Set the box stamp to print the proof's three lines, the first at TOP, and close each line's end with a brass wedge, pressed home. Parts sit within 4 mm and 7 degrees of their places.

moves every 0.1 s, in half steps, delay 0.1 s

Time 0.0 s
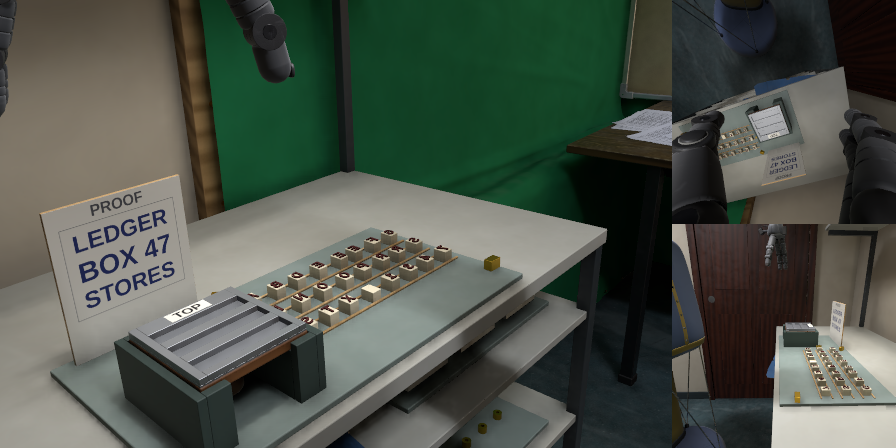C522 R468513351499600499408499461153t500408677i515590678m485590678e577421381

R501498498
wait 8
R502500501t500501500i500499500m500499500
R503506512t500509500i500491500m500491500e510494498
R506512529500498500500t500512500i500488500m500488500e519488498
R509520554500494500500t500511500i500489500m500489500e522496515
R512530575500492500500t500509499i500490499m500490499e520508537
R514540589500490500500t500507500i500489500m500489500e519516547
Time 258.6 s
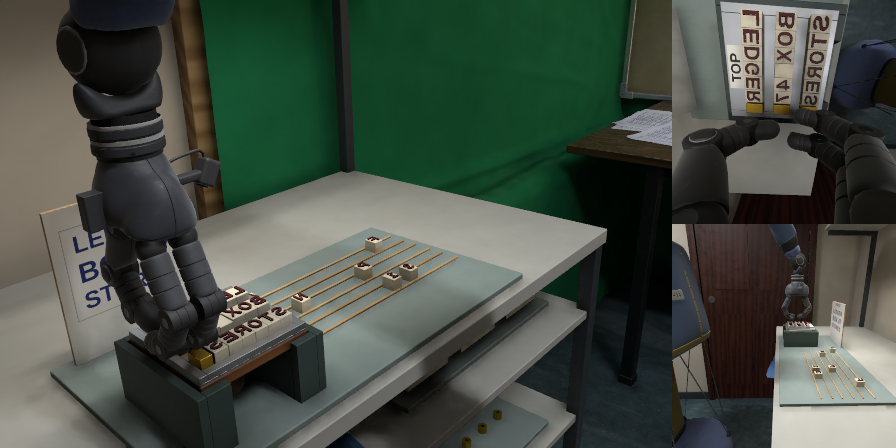C522 R458577374500600499570500429013t500483659i515521667m485515661e551432398

R505516491i500495494e492510507
R500520496
R499518497
R499520497
R498524499
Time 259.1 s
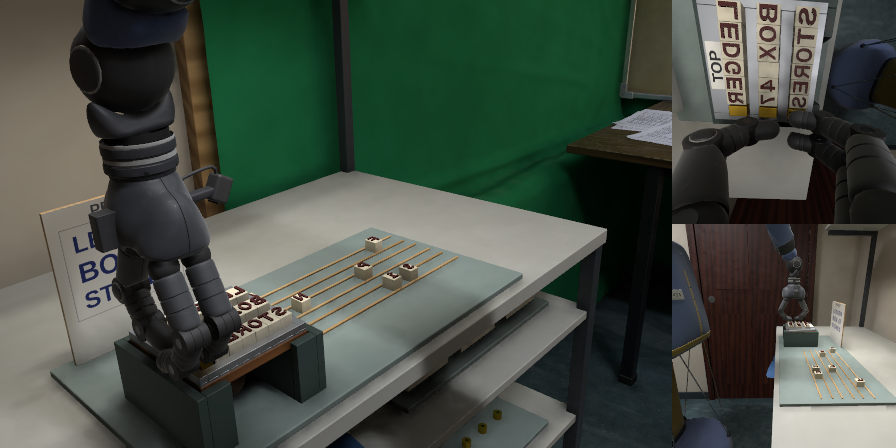C522 R459581372500600499570499429009t500483659i515514657m485515661e549434399

R496524500i500502505
R496524500i500502506
R496524500i500502508
Ri500503509
Ri500503510
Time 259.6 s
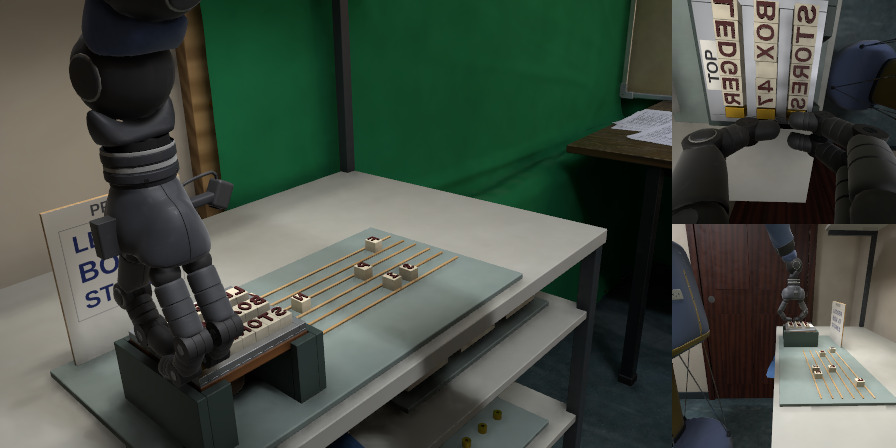C522 R459582372501600499570499429009t500484658i515515655m485515661e548435399

R496522500i500503511
R496512500i500504512
R496500500t500499501i500504512
R497488501i500505511
R498480499
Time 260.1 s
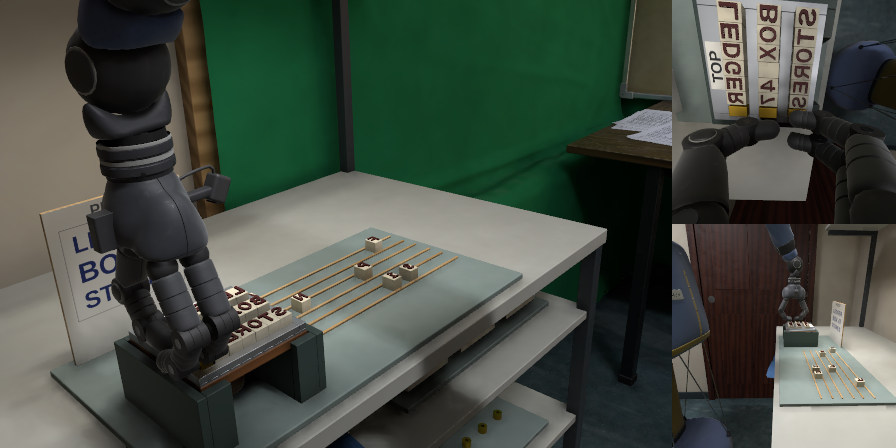C522 R459580372501600499570499429010t500483659i515515661m485515661e549434398

R500472496e517486498
R503470495i500502502e516484495
R502478496i500498495e510490499
Ri500497493
hold
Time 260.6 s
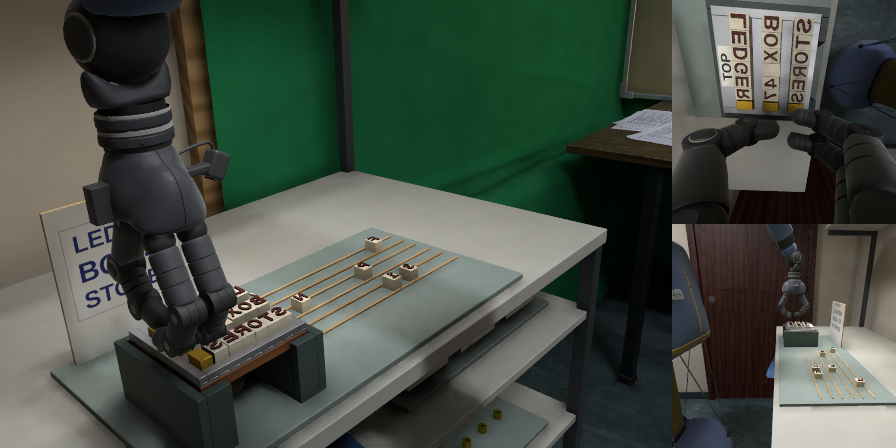C522 R459574372500600499570500429011t500483659i515517663m485515661e553430397

Ri500499497
hold
hold
R501480498t500492500i500508500m500508500
R504458497t500484501i500516500m500517500
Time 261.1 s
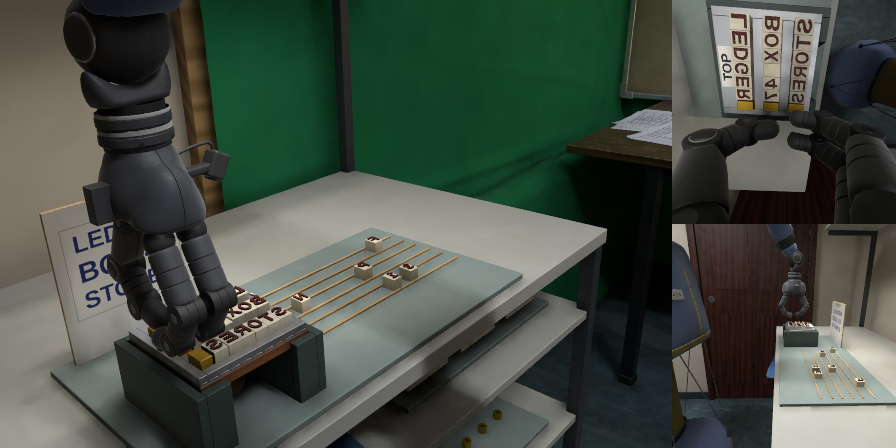C522 R459573372500600499570500429013t500481659i515517661m485516661e553430397

R518434492t500480504i500524508m500524508
R536420483t500480513i500522515m500522515e556458485
R556414473t500475516i500525515m500525515e572452485
R571420466e581454489
R579428463i500511504m500511504e585460494
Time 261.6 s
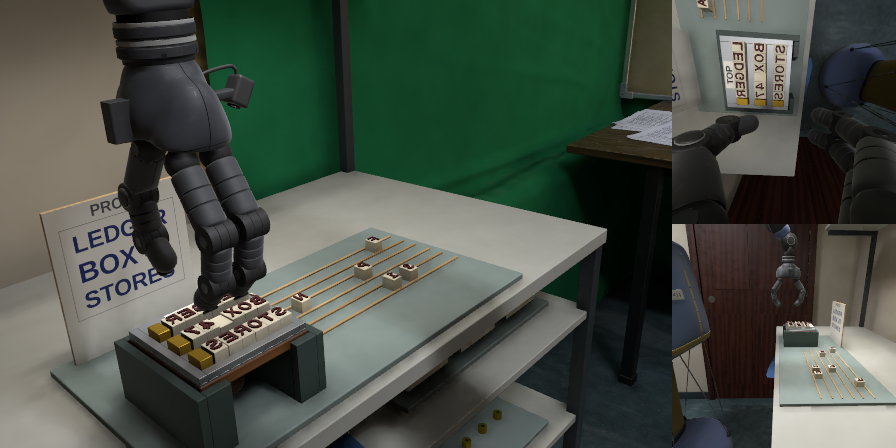C522 R470554368499600499571500429081t500448675i515551677m485551677e571418394

R581438464e583466495
R573452467e573474496
R561466472t500499499e558482498
R542484477t500499500e535492503
R524500486e515500506
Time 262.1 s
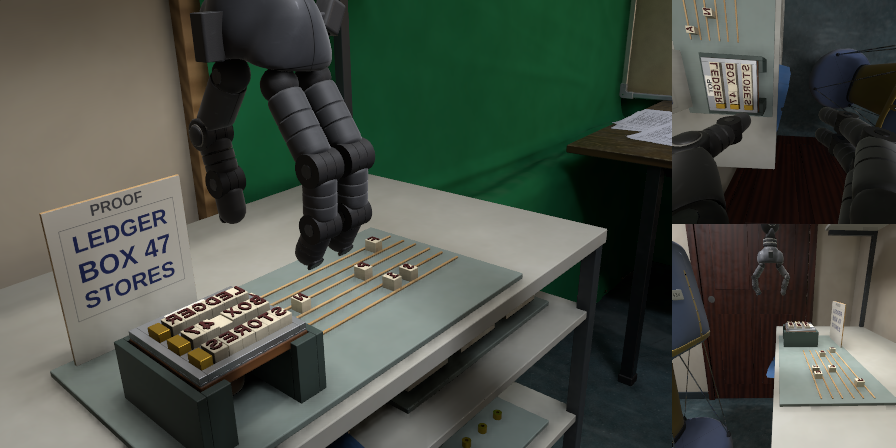C522 R488543361499600500571501429090t500444676i515556678m485555678e589412392

hold
R500502496
hold
hold
hold
